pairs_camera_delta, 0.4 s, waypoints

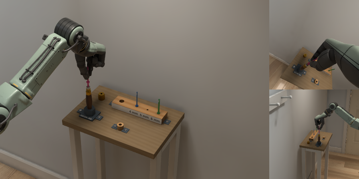R -161 -58 1573, -3 80 60, 48 -52 71, 0, tips 20 43 148, 22 62 150, 8 53 78, -14 50 69. Camera 1044, 1 -82 -58

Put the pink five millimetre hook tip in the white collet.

position x=-1 y=+12 z=+8 grip=+1 thumb thumb_x=+1 thumb_y=+6 thumb_z=-2 index index_x=+1 index_y=-6 index_z=-2 middle middle_x=+0 middle_y=+0 middle_z=+1 ring ring_x=+0 ring_y=+0 ring_z=+0
